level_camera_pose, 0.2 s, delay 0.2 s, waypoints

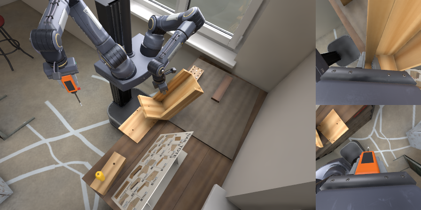R -328 616 478, 0 100 0, -92 0 -38, 42. L 113 839 633, 29 95 8, 31 -2 -95, 16. Base. Camera 970, 8 84 53, 100 -9 0
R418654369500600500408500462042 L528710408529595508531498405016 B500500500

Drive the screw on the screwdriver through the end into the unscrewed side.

R418654369500600500408500461032 L537712411495600498531499405001 B500500501
